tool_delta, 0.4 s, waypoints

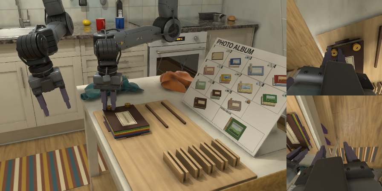R -277 371 759, 19 98 7, -91 21 -37, 60. L -121 411 858, 0 100 0, 100 0 -9, 20. Base. Camera 1283, 0 40 92, 100 -1 0

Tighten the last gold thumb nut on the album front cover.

R500500500500500500500 L500500500500500580480 B500500500
